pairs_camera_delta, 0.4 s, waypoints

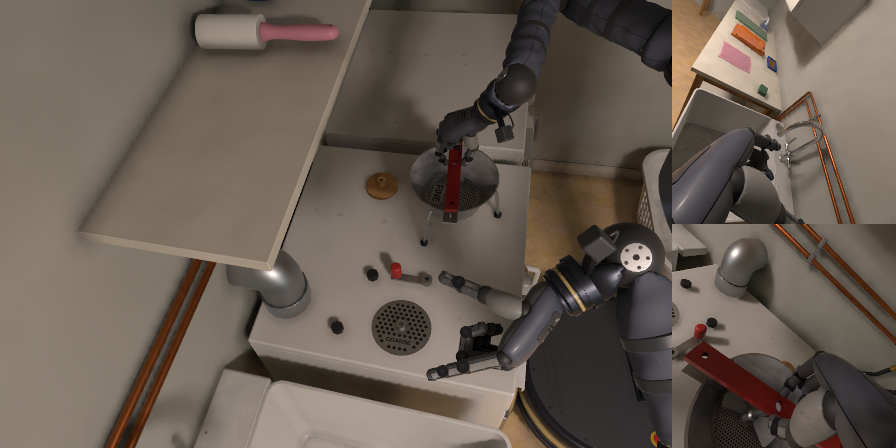R 258 -137 1135, 15 58 80, -97 -5 22, 13, tips 15 28 124, 15 66 125, 7 46 63, -10 43 56, -22 42 51. L 129 124 637, -87 -2 49, 18 -94 28, 72, tips 15 12 123, 15 -106 124, 6 -44 74, -10 -40 66, -21 -39 60. Base. Camera 1915, -13 -57 -81

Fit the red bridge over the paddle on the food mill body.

R: position x=-1 y=+5 z=+7 rotation rx=-1.0 ry=+3.0 rz=-1.9 grip=-13 thumb thumb_x=+0 thumb_y=+11 thumb_z=-2 index index_x=+2 index_y=-11 index_z=-3 middle middle_x=+0 middle_y=+0 middle_z=+0 ring ring_x=+0 ring_y=+0 ring_z=+0 little little_x=+0 little_y=+0 little_z=+0 | L: position x=+0 y=+0 z=+0 thumb thumb_x=+0 thumb_y=+0 thumb_z=+0 index index_x=+0 index_y=+0 index_z=+0 middle middle_x=+0 middle_y=+0 middle_z=+0 ring ring_x=+0 ring_y=+0 ring_z=+0 little little_x=+0 little_y=+0 little_z=+0 | base forward=+0 left=+0 turn_left=+0.0
